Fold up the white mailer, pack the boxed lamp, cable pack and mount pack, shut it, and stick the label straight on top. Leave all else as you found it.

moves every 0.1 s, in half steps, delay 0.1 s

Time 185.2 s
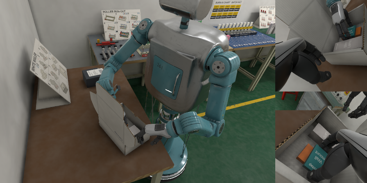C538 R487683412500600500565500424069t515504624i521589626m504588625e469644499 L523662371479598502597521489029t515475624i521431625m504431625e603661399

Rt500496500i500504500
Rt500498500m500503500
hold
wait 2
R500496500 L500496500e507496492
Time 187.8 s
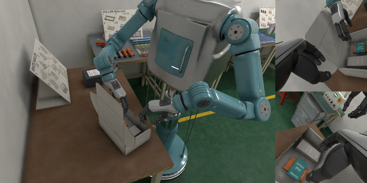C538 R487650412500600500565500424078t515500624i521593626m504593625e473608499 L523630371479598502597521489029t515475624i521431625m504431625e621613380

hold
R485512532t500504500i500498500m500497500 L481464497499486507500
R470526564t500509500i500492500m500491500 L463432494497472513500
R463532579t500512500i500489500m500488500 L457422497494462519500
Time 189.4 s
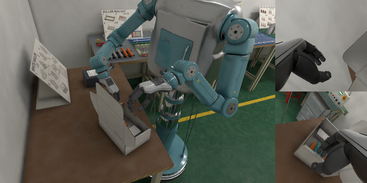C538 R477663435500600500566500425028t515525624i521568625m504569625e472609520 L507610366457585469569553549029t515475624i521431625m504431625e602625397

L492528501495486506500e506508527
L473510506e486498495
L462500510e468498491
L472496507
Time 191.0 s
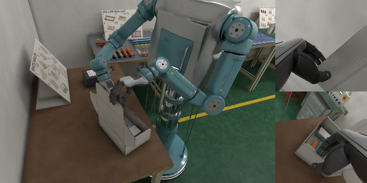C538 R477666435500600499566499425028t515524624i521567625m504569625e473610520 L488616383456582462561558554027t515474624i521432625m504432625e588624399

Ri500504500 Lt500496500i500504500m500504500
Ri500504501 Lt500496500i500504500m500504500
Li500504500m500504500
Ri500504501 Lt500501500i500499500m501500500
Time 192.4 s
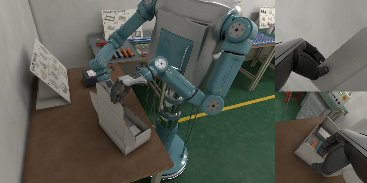C538 R477666434500600499566499425031t515524624i521570625m505570625e473610520 L487616384455581462561559553008t516463624i521441625m504441625e587624399

Ri500503501m499500501 L527508521482500521500
L524510521478500526500t500501500i500501500
Ri500499500 L521514521476500527500t500499500e553508515
Ri500497499 L523518520476500527500t500497500m500501500e549506511
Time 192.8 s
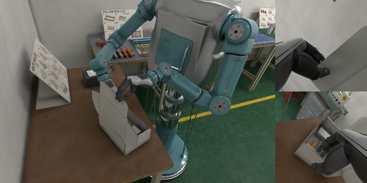C538 R477666434500600499566499425031t515524624i521573626m504568625e473610520 L492617388443566451550575544012t515467625i521440626m504440626e598627402

Ri500497499m500502501 L523524520475500529500t500498500i500502500e543504511
L523528520475500529500t500498500m500503500e535502509
L518532519475500529500t500494498i500506498m500502499e521498503
Rm500502501 L517540515475500529500t501490496i499511496m500503498
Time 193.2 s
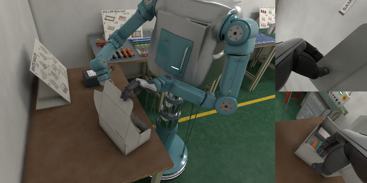C538 R477666435500600499566499425030t515524624i521570625m504569625e473610520 L497620392432544441533590529009t515464625i521438627m504442626e607628405

Ri500499500m500502501 L514548512475500529500t502486495i499516494m500504497
L511556509475500526500t502489497m500505498
L505558504476500524500t502493498
Rm500503501 L502558501479500524500m501506497
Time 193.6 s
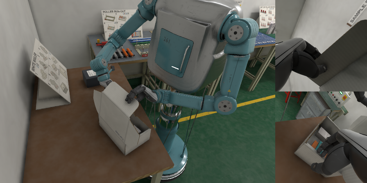C538 R477666434500600499566499425030t515524624i521570625m504569625e473610520 L500628394425517436513599511000t515455622i521442625m504442625e607627404

Ri500499500 L495554496480498523500m501507497
L490550494484498518500i499510497
Rm500503502 L485544490488500514500i499508497m500505498
L486536488491500511500t501494498i500506498m500503499
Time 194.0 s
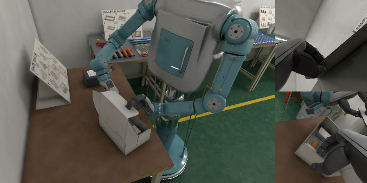C538 R477666435500600499566499425030t515524624i521570626m504569625e473610520 L500637394424496435497600498000t515458623i521444624m504444624e596628406

Ri500498500 L489522491t500497499i500502499m500501499
L494512495500498500500t500499500i500500499m500501500
Ri500498499 Lt500500499i500500499m500501499
Rm500504502 Lt500501500i500500499m500500499
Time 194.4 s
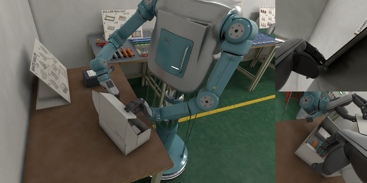C538 R477666434500600499566499425030t515524624i521570626m504569625e473610520 L498640393424490436493600494004t515459623i521441625m504440625e589627408

Lt500502500i500500499m500500499
Lt500508500i500496500m500496499
Lt500513501i500491501m500492500
Lt500512501i500490501m500491500
Rm500505502 Li500493500m500494500
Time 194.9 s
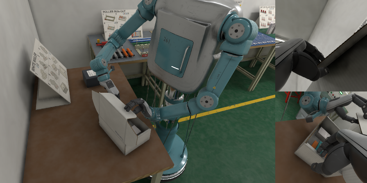C538 R477666434500600499566499425030t515524624i521570625m504569625e473610520 L498641393424491436493600494018t515466623i521434625m504434625e589627409

Ri500497500 Li500496500
Lt500502501i500499500
L500500500i500501500m501502500
L512492511504500495500t500501500i500503499m501504499
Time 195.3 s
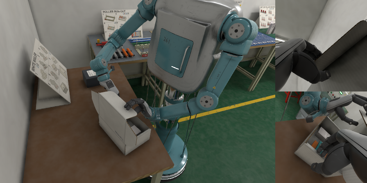C538 R477666435500600499566499425030t515524624i521570626m504569625e473610520 L498641393424491435493600494033t515474624i521426625m504426625e589627409

Rm500505503 L526480522509500489500i500504500
L526466522515500483500m500505499
L521456516517500480500i500503500
Rm499506502 L516452512518500479500m499504500
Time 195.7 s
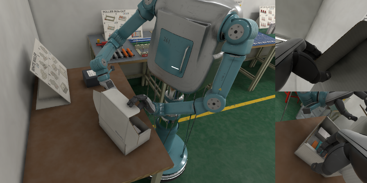C538 R477666434500600499566499425030t515524624i521570626m504569625e473610520 L502637396424501435500600501031t515475624i521428625m505429625e599628407

L514450512520500477500i500502500
Ri499497499 L512444511520500477500i500502500
R497504503 L512442511518500479500m500500501
R496482505499496502500i500496499 L517446515513500485500
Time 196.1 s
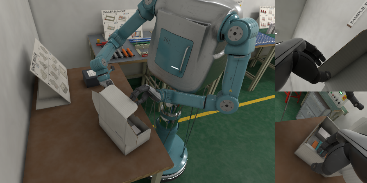C538 R477666435500600499566499425030t515524624i521570626m504569625e473610520 L505627399426523436517597515028t515475624i521431625m504432625e612627406

R489456506493490505500m500506502 L522452517506502487500t500501500i500499500m500499500
R479448508479480508500i500501500m500499500 L522468496487510481500
R471458515468470512500m501496499 L521486470467520474500
R466468515463464515500i500503501m501496498 L518494458458526469500m500499500
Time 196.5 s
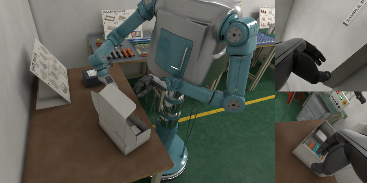C538 R474659436497600492571496430031t515524624i521567625m504574627e471608523 L509618401429535439531594517029t515475624i521431625m504431625e619626406

R459470517461462517500 L516494461460528467500
R457472518460462515500m500499499 L515494465460530467500
R456474520460462515500 L515494465461530466500
R454474519460462515500 L516494461462530464500
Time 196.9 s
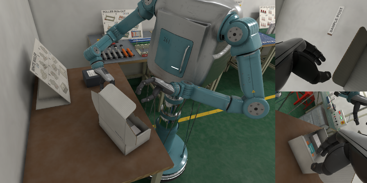C538 R466652438492593463588489454030t515524624i521570626m504570625e469604531 L513617393425534444552584482030t515476624i521431625m504431625e629615388

R454474516460462515500 L516494461464532463500
R454474516460462515500 L516498461465532464500
R454476516461462517500 L514502459468534464500
R455478511464464517500 L514508457471536464500
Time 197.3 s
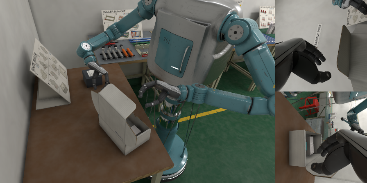C538 R457646441497577436598490483030t515524624i521570626m504570625e469603533 L516616385423540451563558449030t515476624i521431625m504431625e635597371

R459482507467468514500 L515512455472536465500
R469490499475478510500 L513518458477536469500
R480496493486486507500 L512520462481536473500
R486506480493492505500 L512526460483538474500
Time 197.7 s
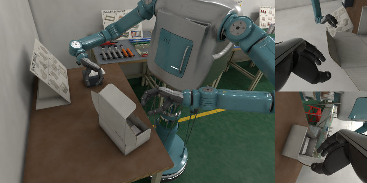C538 R449642442507560420600498507030t515524624i521570626m504570625e467602528 L519619377423551462557530423030t515476624i521431625m504431625e636578360

R490520460 L514534451483544474500e478476483
R493522459 L516542445484552476500
R499510477 L517548441487556481500
L516546442489558491500
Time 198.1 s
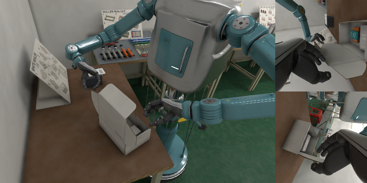C538 R447644435509557418599500511030t515524624i521570626m504570625e466603519 L522626368423561480533510406030t515476624i521431625m504431625e631573356

L515546444492560501500
R499502502 L508546448493554508500
L499546456494546510500
L480542472495534509500
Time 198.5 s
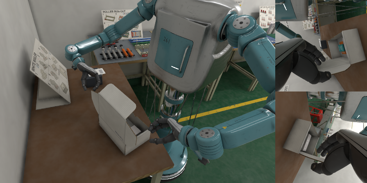C538 R447644435508558419599500510030t515524624i521570626m504570625e466603518 L525636357421561509492504400030t515476624i521431625m504431625e618580354

L457542489496518505500
L455534500
L473518503
hold
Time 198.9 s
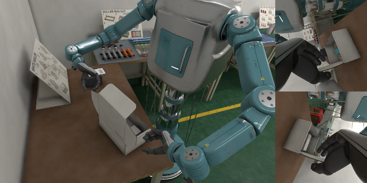C538 R447645435508558419599500510030t515524624i521570626m504570625e466603518 L518644353421558520476501403030t515476624i521431625m504431625e602587356

hold
hold
R508500488 L489500509
R517500475 L479500518
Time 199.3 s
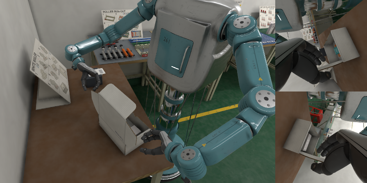C538 R447645435508558419599500510030t515524624i521570626m504570625e466603518 L518644353421558520476500403030t515476624i521431625m504431625e601587356

R522500469 L473500524
R519500469 L473500524
R521500470 L472500526
R519498472 L473500524
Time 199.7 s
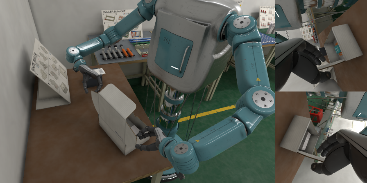C538 R451645429509558419599500511030t515524624i521570626m504570625e467604515 L513644358421558519476500403030t515476624i521431625m504431625e599588356

R513500482 L484500515
hold
R500500500
Rt500503500i500496500m500498500 Lt500498500i500502500m500503500
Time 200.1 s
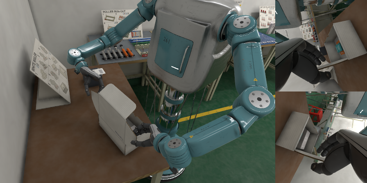C538 R453644425508558419599500510030t515524624i521570626m504570625e468605513 L509644361421558519476500403030t515476624i521431625m504431625e597588357

Rt500505500i500493500m500495500 Lt500496500i500505500m500505500
Rt500505500i500493500 Lt500496500m500505500
Rt500505500i500495499m500495500 Lt500496500i500505500m500505500
Rt500504500m500495500 Lt500496500i500505500m500504500
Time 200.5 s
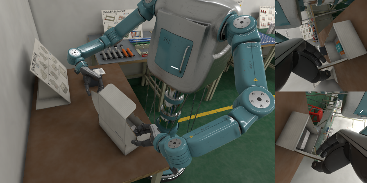C538 R453644425508558419599500510020t515529624i521563626m504565625e468605513 L509644361421558520476500403022t515472624i521435625m504436625e597588357

Rt500503499i500496499m500499500 Lt500496500
Rt500501500i500499500m500499500 Lt501500500i500501500
Rt500502500 Lt501496499i500503499m500502499
Rt500506498i500498499m500498499 Lt500499500i500501500m500501500
Rt500501500i501500500m500499500 Lt500496499i500503499m500501499
